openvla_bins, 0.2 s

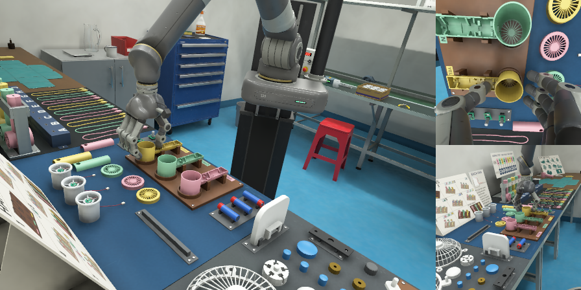R -226 1 984, -11 89 43, -71 23 -67, 70, tips 0 -48 176, 30 45 178, 0 46 178, -30 45 178. Base. Camera 502, 12 -90 -42

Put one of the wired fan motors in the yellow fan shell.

128 116 120 128 128 128 119 128 128 128 128 128 128 128 128 128 128 128 128 128 128 128
